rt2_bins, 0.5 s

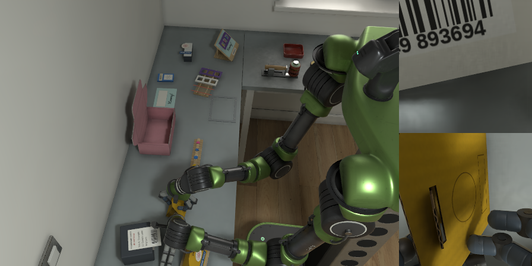R 545 33 58, 7 0 -100, -99 12 -7, 35, tips 0 -35 134, 12 27 130, -12 8 131. L 558 149 -1, 23 2 -97, -1 -100 -3, 126, tips 0 102 127, 12 -102 129, -12 -102 129. Base. Camera 372 678 1300, 9 -63 -77, -99 -13 -1

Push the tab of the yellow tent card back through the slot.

0 130 128 128 128 128 128 195 128 129 127 128 128 128 128 127 127 128 128 128 128 128 128 0 128 129 128 128 128 128 128 128 128 128 128 128
